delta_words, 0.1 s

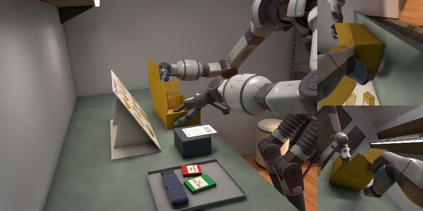R -12 381 1400, -18 66 -73, -6 -75 -66, 61, tips 21 17 153, 30 98 154, 5 99 154. L 45 456 1076, -76 60 -25, 26 -7 -96, 6, tips 22 -45 153, 30 -72 154, 5 -71 154. Base. Camera 489, -2 32 95, 100 8 0

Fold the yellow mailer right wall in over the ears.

R right 8 up 4 near 35 ccw 1 open 5t500498500i500504500m500502500 L down 3 tipleft 2 close 3t500498499i499501500m501501500 B500500500
